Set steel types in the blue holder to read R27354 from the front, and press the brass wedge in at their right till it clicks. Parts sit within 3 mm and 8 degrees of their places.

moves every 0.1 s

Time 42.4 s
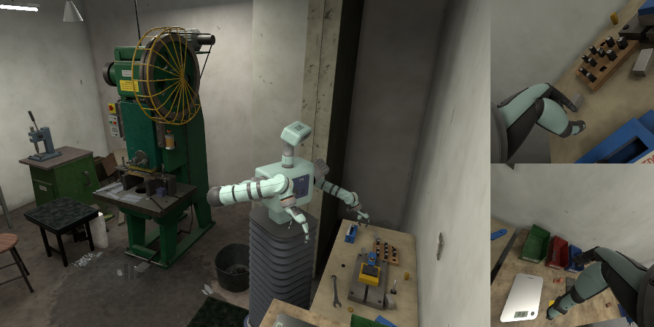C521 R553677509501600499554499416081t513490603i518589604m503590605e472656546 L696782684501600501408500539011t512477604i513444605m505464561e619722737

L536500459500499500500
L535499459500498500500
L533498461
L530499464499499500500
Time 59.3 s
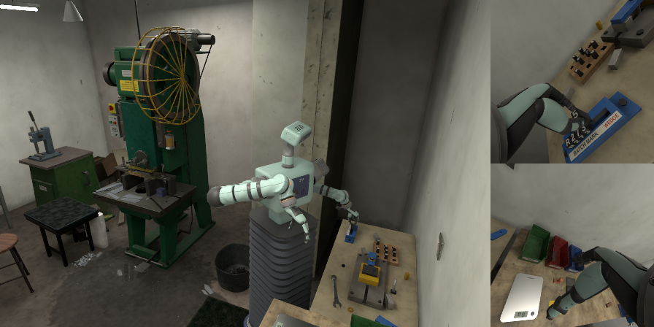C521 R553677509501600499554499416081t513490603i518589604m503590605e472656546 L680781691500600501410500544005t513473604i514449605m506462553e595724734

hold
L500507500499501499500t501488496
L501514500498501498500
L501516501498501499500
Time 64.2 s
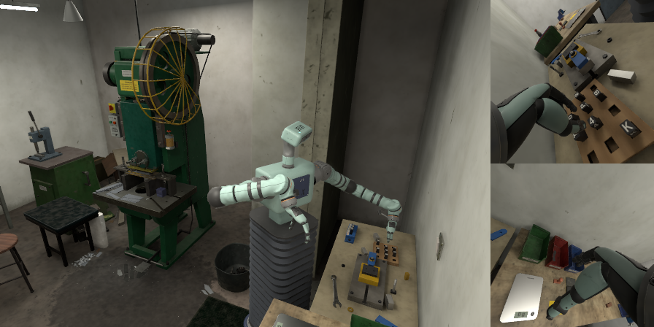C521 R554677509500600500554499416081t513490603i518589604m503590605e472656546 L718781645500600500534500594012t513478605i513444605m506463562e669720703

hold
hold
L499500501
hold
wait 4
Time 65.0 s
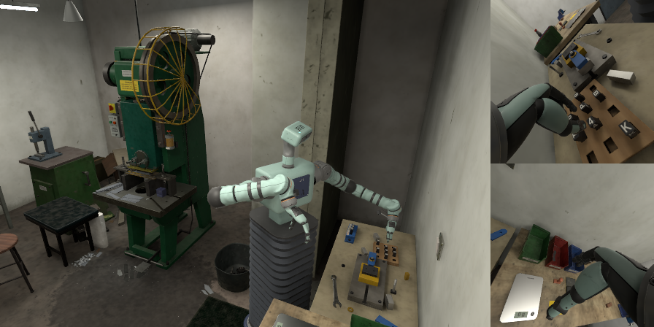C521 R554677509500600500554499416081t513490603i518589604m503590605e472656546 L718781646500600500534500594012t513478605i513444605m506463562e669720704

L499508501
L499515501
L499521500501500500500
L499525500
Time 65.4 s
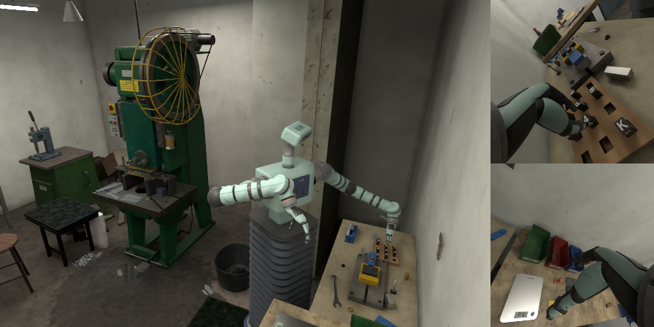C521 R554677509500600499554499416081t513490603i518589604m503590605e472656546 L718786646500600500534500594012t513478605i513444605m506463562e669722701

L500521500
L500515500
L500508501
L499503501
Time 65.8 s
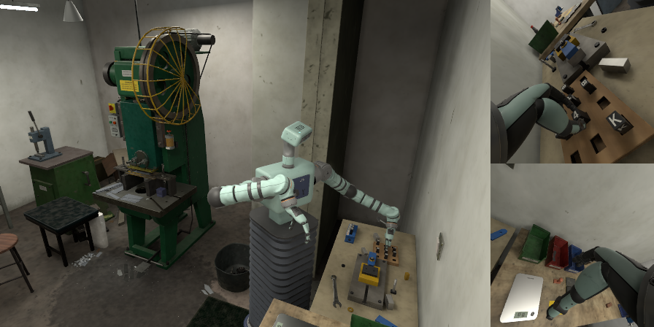C521 R554677509500600500554499416081t513490603i518589604m503590605e472656546 L718793646500600500534500594012t513478605i513444605m506463562e668725697

hold
hold
Lt500496500i500502500
Lt500494500i500504500
hold
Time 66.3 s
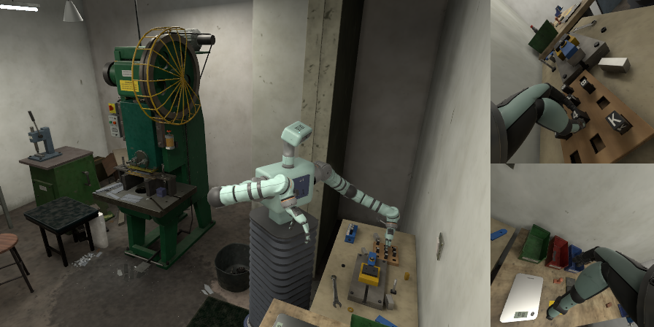C521 R554677509500600500554499416081t513490603i518589604m503590605e472656546 L718793646500600501534499594008t513475605i513445605m506463562e668725697

Li500504500
Lt500496498i500503499
Lt501491497i501508498m500500498
L499499501t501487495i502511496m500500497
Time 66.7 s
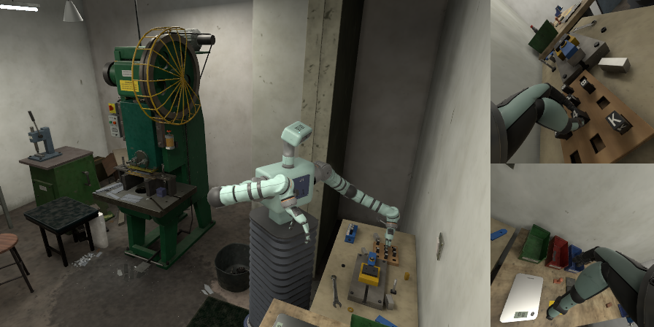C521 R554677509500600500554499416081t513490603i518589604m503590605e472656546 L718793646500600501534499594005t513472604i513447605m506463562e668725697

L499494500i502512496
L499487500t501487496i502513496m500500497
L499479501
L499472501m500500497
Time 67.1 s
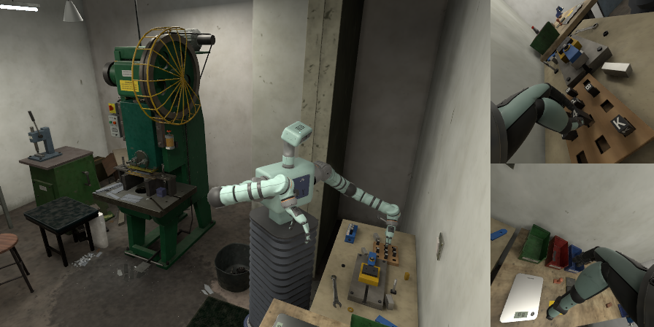C521 R554677509500600500554499416081t513490603i518589604m503590605e472656546 L718787645500600501534499594003t513471604i513448605m506463558e669723701

L497472503500497500500
L494476507500494500500
L486487514499487500500t501488496m500500498
L478498523499478500500i502511496m500500498
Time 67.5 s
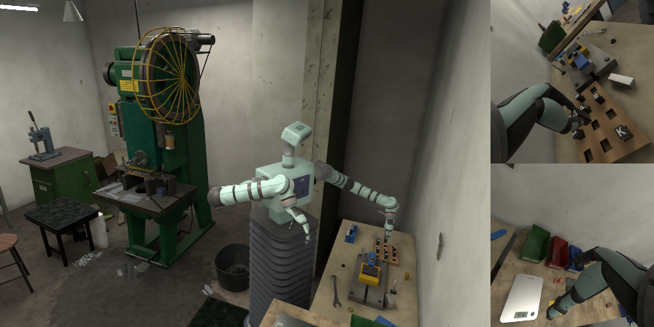C521 R554677509500600500554499416081t513490603i518589604m503590605e472656546 L715777649501600501523499597003t513471604i513448605m506463556e666717712

L469503532500469500500
L463504538500463500500t501489497i501511496m500499498
L460505541499460500500e441490547
L459505541499459500500t501488496i501513496e432498537
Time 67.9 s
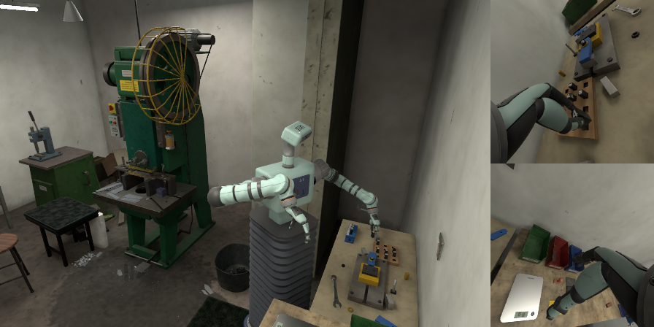C521 R554677509500600500554499416081t513490603i518589604m503590605e472656546 L700779665500600501469499595004t513472604i513448605m506462553e644713734

L459505540499459500500e423508524
L461505539500460500500e416517509
L468505534500465500500i502511496
L474505528500472500500t501489496
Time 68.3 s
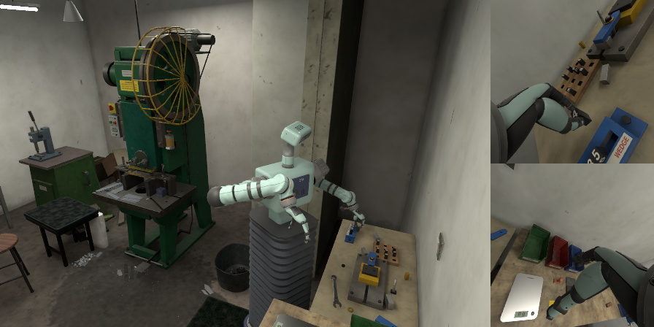C521 R553677509501600499554499416081t513490603i518589604m503590605e472656546 L683780682501600500421501562004t513471604i513448605m506462553e609719740

L482504519501480500500t501490497i502510497
L490504511501488501500
L496503505t501488496i502512496
L500502501500499500500
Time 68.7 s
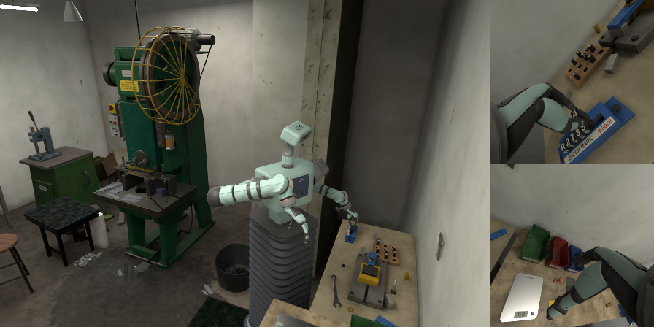C521 R553677509501600499554499416081t513490603i518589604m503590605e472656546 L678781688500600500410500544004t513471604i514448605m506462553e597721736

hold
Li501512496
hold
hold
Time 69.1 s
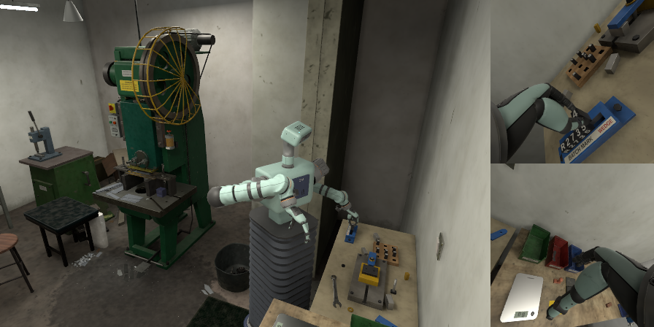C521 R553677509501600499554499416081t513490603i518589604m503590605e472656546 L678781688500600500410500544004t513471604i513448605m506462553e596722736

L500501499
L501502498
hold
hold
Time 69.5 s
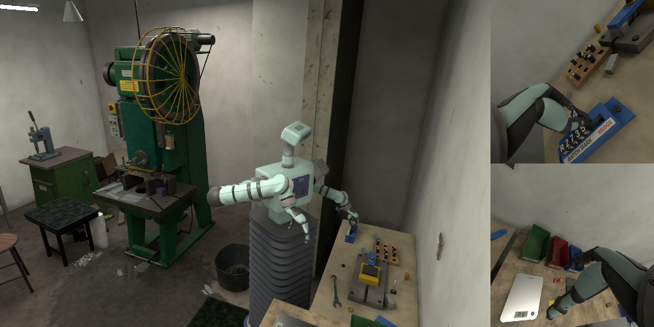C521 R553677509501600499554499416081t513490603i518589604m503590605e472656546 L678781687500600500410500544004t513471604i513448605m506462553e596722735

hold
hold
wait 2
L499507501
L499513502499500499500
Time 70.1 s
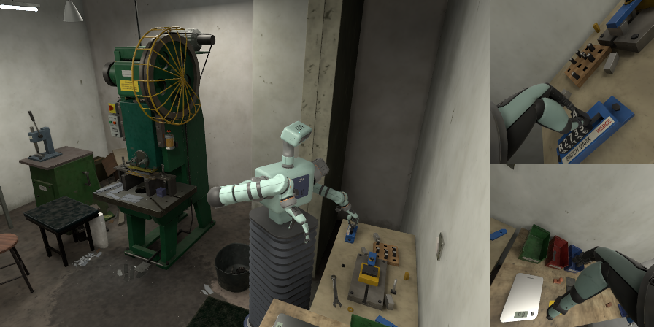C521 R553677509501600499554499416081t513490603i518589604m503590605e472656546 L678783688501600500410501544004t513471604i513448605m506462553e596722735

L500515502
L500516502499500499500
L500517502
L501515503
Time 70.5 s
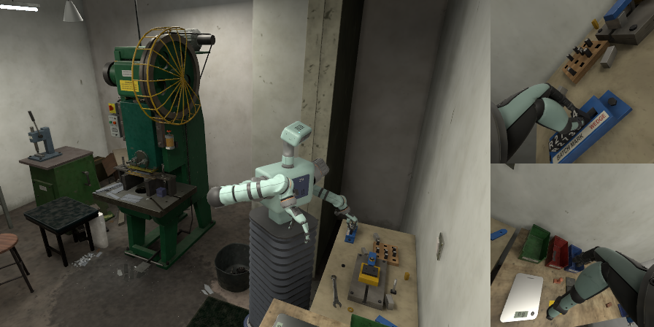C521 R553677509501600499554499416081t513490603i518589604m503590605e472656546 L678790689502600498410503544004t513471604i513448605m506462553e596724734

L501512502
L501509501
L501506501
hold
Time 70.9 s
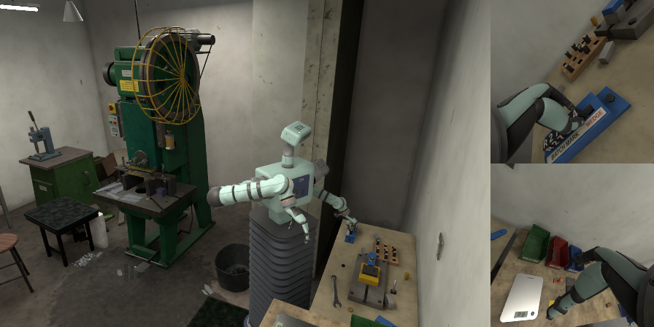C521 R553677509501600500554499416081t513490603i518589604m503590605e472656546 L678793689502600498410502544004t513471604i513448605m506462553e596725733

hold
Lt500492497i501509497
Lt500497499i500503499
Lt500501500i500499500
Lt500501500i500499500
Lt500502500i500498500
Lt500502500i500498500
Lt500506500i500494500m500500501
Lt500506500i500495500m500501505
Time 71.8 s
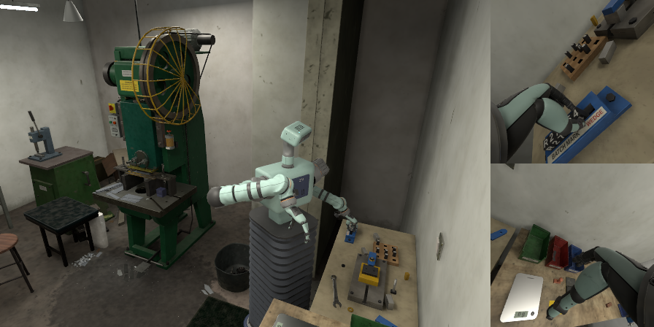C521 R553677509501600499554499416081t513490603i518589604m503590605e472656546 L678793689502600498410502544010t513476604i513444605m506462553e596725733

Li500497500m500500505
Lm500500505
L500500500m500500505
L500495500
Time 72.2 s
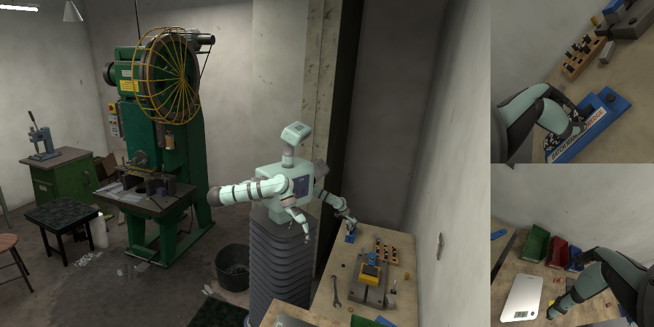C521 R553677509501600499554499416081t513490603i518589604m503590605e472656546 L678793689502600498410502544016t513480604i513441605m506463559e596725733

L501487499
L502477496
L504470489500499500500
L511471475500497500500
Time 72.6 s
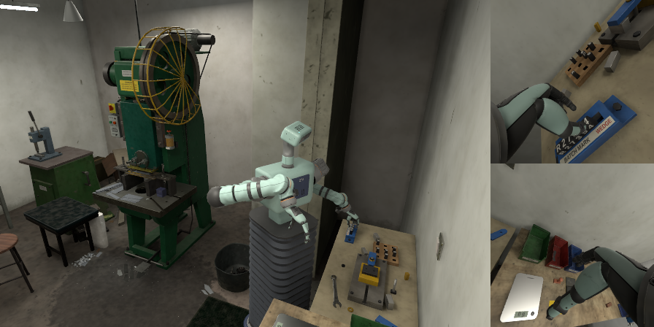C521 R553677509501600499554499416081t513490603i518589604m503590605e472656546 L679783687502600499410502543016t513480604i513441605m506463562e596723735

L517477461500495500500m499500501
L522487451500493500500e527540466
L525495444501492501500e533544454
L525499441501492501500e536540447
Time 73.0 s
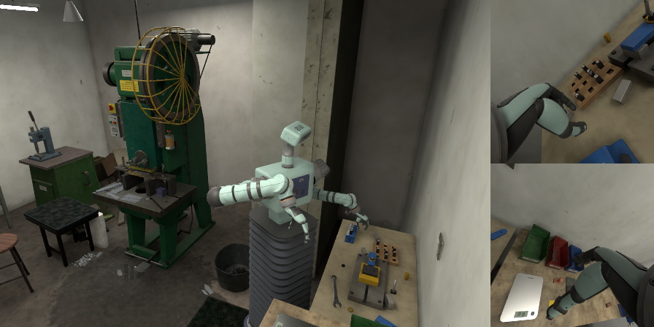C521 R553677509501600499554499416081t513490603i518589604m503590605e472656546 L688776666501600499406502534016t513480604i513441605m505463562e608739720

L525501440500493500500e535534442
L525502441500493500500e534528439
L525501441501492500500e533520438
L524501441501492500500
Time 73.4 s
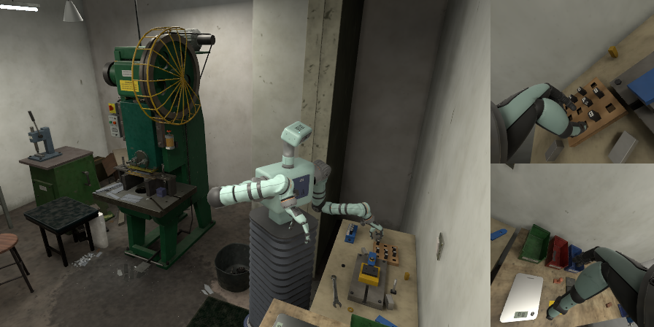C521 R554677509500600500554499416081t513490603i518589604m503590605e472656546 L699776639501600500403501523016t513480604i513441605m505463562e623751694

L524501441500492500500e532503443
L525501441500493500500e536496449
L525501442500493500500e535491450
L525503443500492500500e531487447
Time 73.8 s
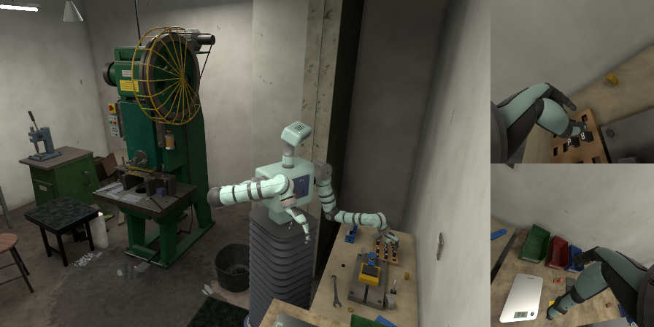C521 R554677509500600500554499416081t513490603i518589604m503590605e472656546 L710776613500600501401500511016t513480604i513441605m505463562e638750669

L524504444500492500500e527482448
L521509451499494499500
L517515461499495499500
L511515475499497500500
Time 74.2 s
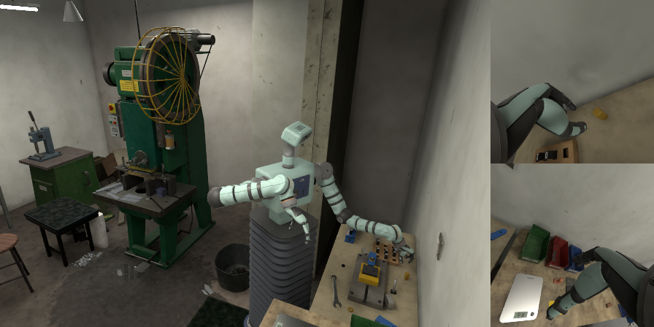C521 R554677509500600500554499416081t513490603i518589604m503590605e472656546 L719779590500600502400500500016t513480604i513441605m505463562e649742648

L506512487499498500500
L503508496
hold
hold
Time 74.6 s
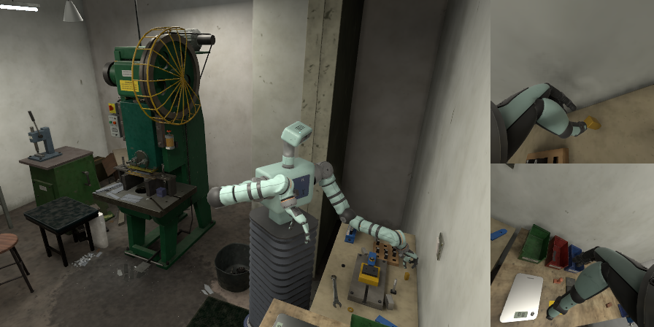C521 R553677509501600500554499416081t513490603i518589604m503590605e471656546 L721782586500600501400500498016t513480604i513441605m505463562e651739644

hold
hold
hold
L499501502
hold
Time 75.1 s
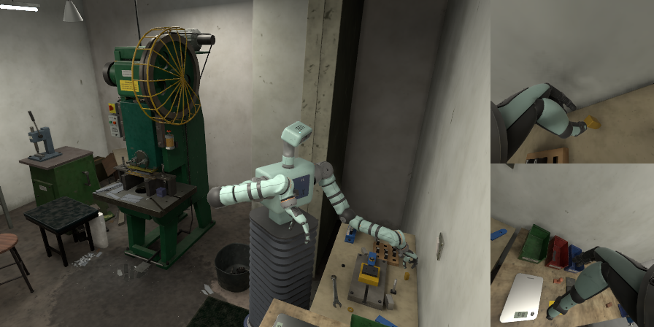C521 R554677509501600500554499416081t513490603i518589604m503590605e472656546 L721783587500600501400500499016t513480604i513441605m505463562e651739645

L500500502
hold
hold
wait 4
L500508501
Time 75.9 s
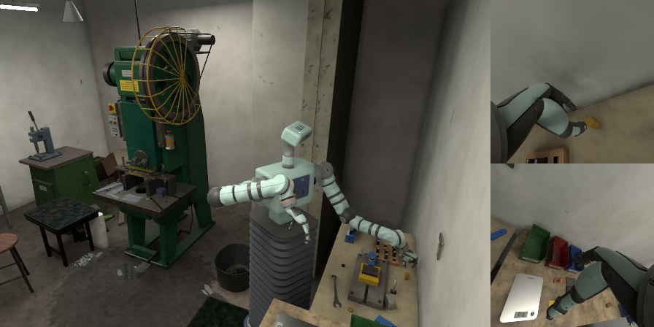C521 R554677509501600500554499416081t513490603i518589604m503590605e472656546 L721782587500600501400500499016t513480604i513441605m505463562e651739645

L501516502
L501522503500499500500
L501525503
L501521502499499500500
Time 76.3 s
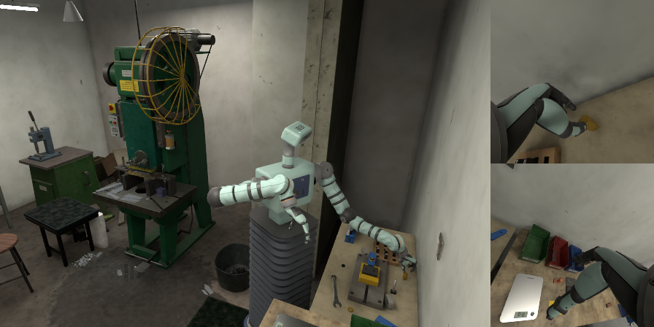C521 R554677509501600500554499416081t513490603i518589604m503590605e472656546 L721791587500600501400500498016t513480604i513441605m505463562e651739645

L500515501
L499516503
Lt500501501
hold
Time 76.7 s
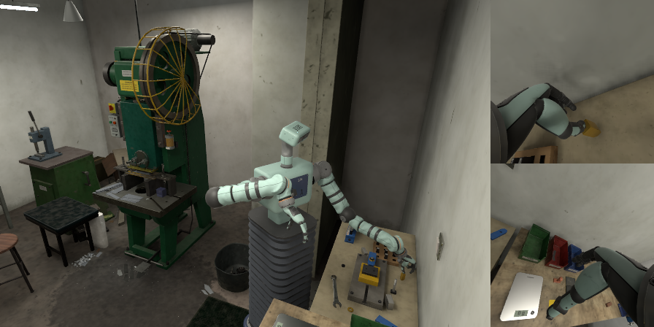C521 R552677509501600499554499416081t513490603i518589604m503590605e472656546 L721792587499600499400499497014t513478603i513441605m505463562e652738644

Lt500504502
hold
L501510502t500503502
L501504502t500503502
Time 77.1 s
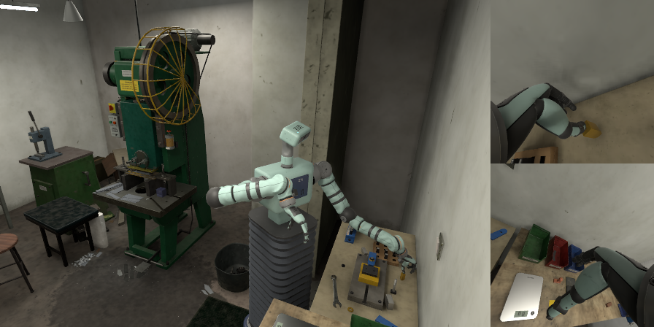C521 R553677509501600499554499416081t513490603i518589604m503590605e472656546 L721791587499600499400498497015t512479604i513441605m505463562e652738644

L501497502
L499489501
L492482501
L485480501t501499499
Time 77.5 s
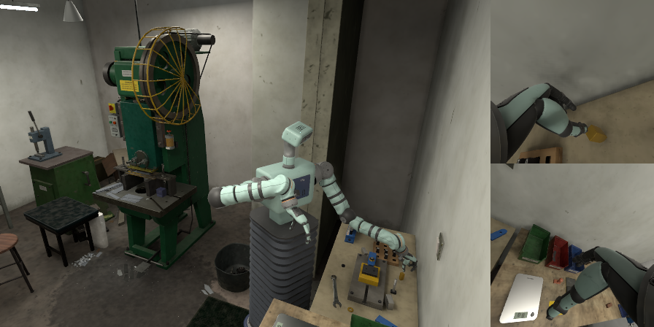C521 R554677508500600500554500416081t513490603i518589604m503590605e472656546 L721787587499600500400499497018t512482606i513441605m505463562e650740645

L485483501500499499500e492505502
L489489501t500498499
L494496500
hold
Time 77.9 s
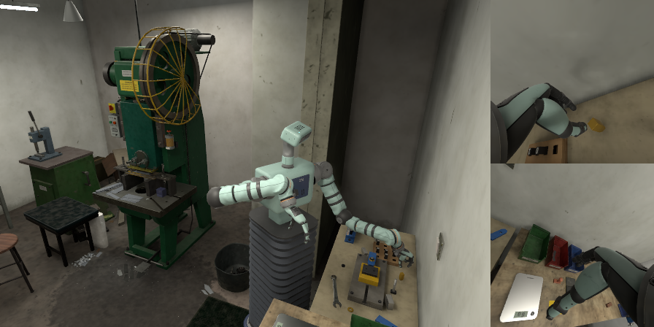C521 R553677509501600500554499416081t513490603i518589604m503590605e472656546 L715781587500600500400500496016t513481605i513441605m505463562e647742646

L501501501
hold
hold
hold
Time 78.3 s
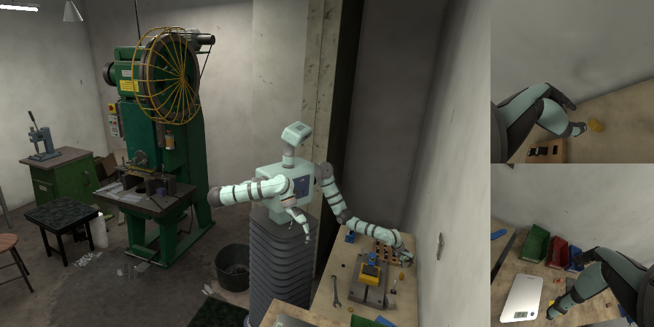C521 R554677509500600500554499416081t513490603i518589604m503590605e472656546 L716781587500600500400500496016t513480604i513441605m505463562e647742646

hold
L499500501
hold
hold
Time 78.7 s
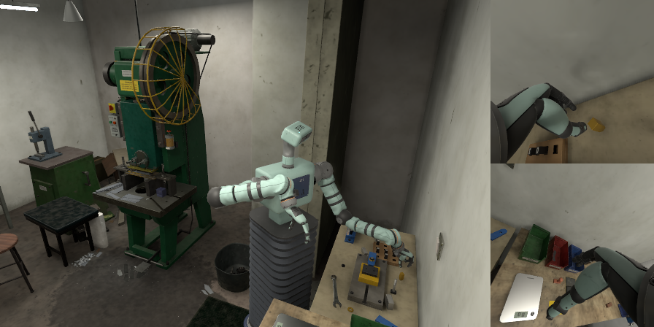C521 R554677509500600500554499416081t513490603i518589604m503590605e472656546 L715781587500600500400500496016t513480604i513441605m505463562e646742646

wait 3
L500501501
hold
hold
L499508501500498500500e503499501
L498517501500496500500e506498502
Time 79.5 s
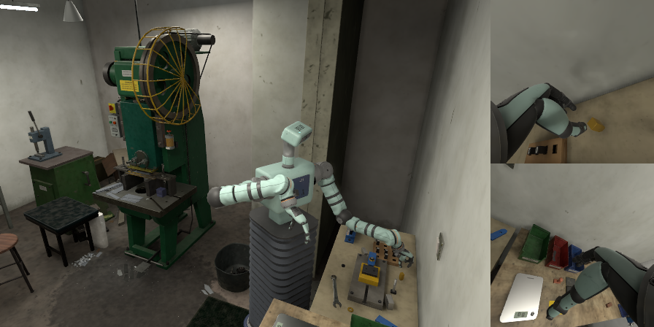C521 R553677509501600500554499416081t513490603i518589604m503590605e472656546 L715783587500600500400500495016t513480604i513441605m505463562e647742646

L497524501500495500500e504498500
L497527501500495500500
L498523501
L499517500
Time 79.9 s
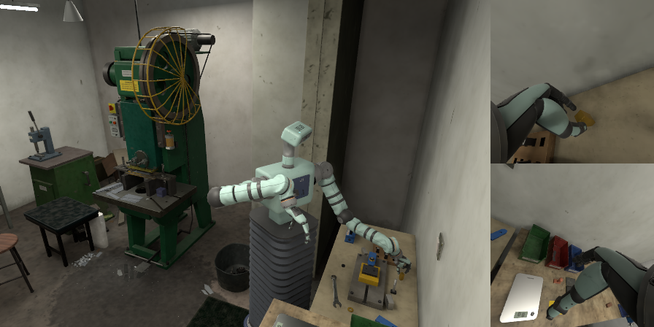C521 R554677509501600500554499416081t513490603i518589604m503590605e472656546 L714793587500600501401500489016t513480604i513441605m505463562e648741646

L500509501
L500503501
hold
hold
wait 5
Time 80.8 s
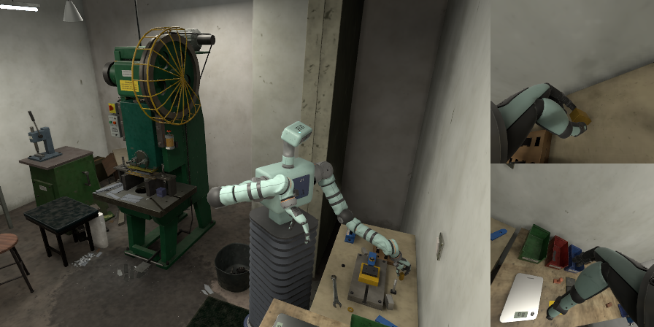C521 R554677509501600500554499416081t513490603i518589604m503590605e472656546 L714795587500600500401500489016t513480604i513441605m505463562e648741645

Lt500495500i500505500
hold
Lt500495500i500505500
Lt500496500i500505500
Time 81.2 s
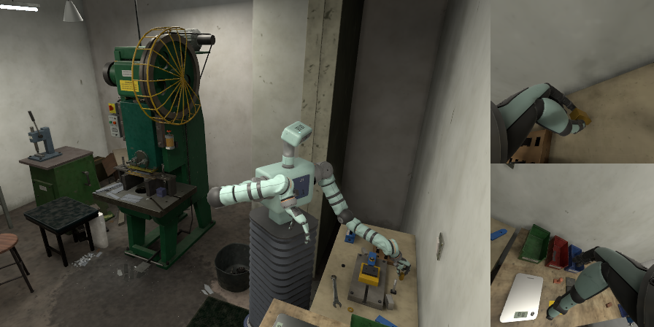C521 R554677509501600500554499416081t513490603i518589604m503590605e472656546 L714795587500600500401500489009t513475605i513446605m505463562e648741645

Lt500496500i500505500
Lt500498499i500503499
Lt501493498i501507498m500500498
Lt501489496i502511496m500500497
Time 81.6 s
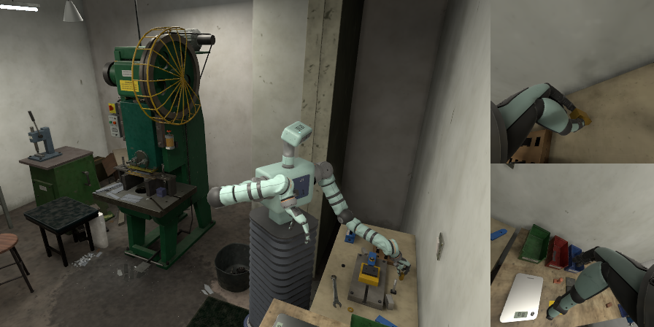C521 R554677509501600500554499416081t513490603i518589604m503590605e472656546 L714795587500600500401500489005t513473604i513448605m505463561e648741645

L500497500t501487496i502512496
L500490500i502512496m500500497
L500480501
L500468501m500500497
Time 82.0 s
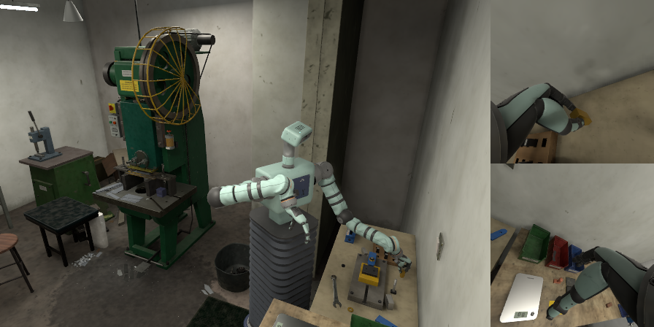C521 R554677509500600500554499416081t513490603i518589604m503590605e472656546 L715788587500600500401500489004t513473604i514449605m505463558e648741645

L499460502
L499457504e502499501
L496462512500501500500m501500498e504502511
L491473525500504500500e496509520
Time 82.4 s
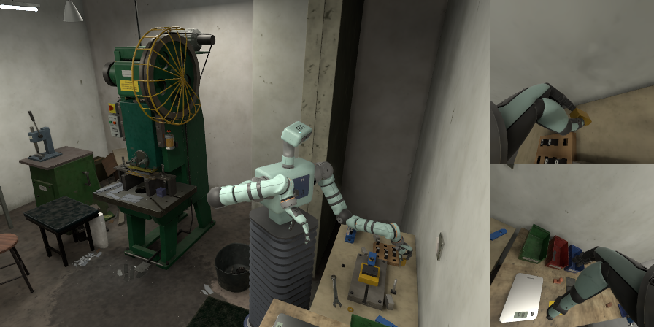C521 R554677509501600500554499416081t513490603i518589604m503590605e472656546 L713771591500600500400500491004t513473604i514449605m505463556e647742647

L485484539500507500500e486516532
L479494552501509500500m500500498e480519545
L476500560501509501500e477517554
L476501562500510501500e472514555
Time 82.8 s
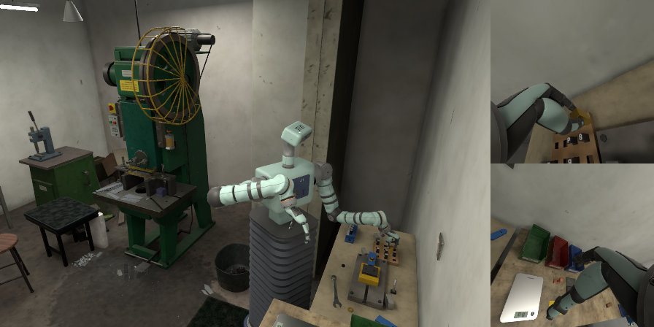C521 R553677509501600500554499416081t513490603i518589604m503590605e471656546 L704768613500600500400500504004t513473604i514449605m506463554e639750667

L476501563500510500500
L476502563501510500500
L476502562501510501500
L475502562501510501500e472484569
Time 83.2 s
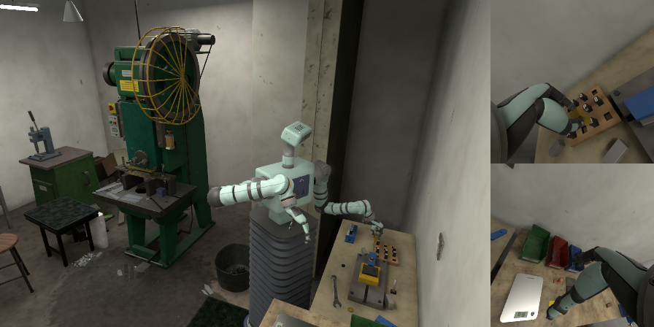C521 R554677509501600500554499416081t513490603i518589604m503590605e472656546 L694768640500600500402500520004t513473604i514449605m506463554e626751694

L475502563500511501500
L475501563500511501500
L475504561500510501500t502488496m500499499
L476508558500510500500
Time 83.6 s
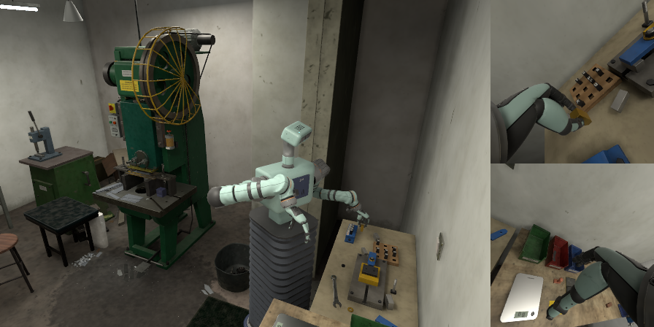C521 R553677509501600500554499416081t513490603i518589604m503590605e472656546 L683769668500600500406500535005t513473604i514449605m506462553e611736724

L480516550500508500500
L485526539500506501500
L490527527501504501500
L494521516500503500500
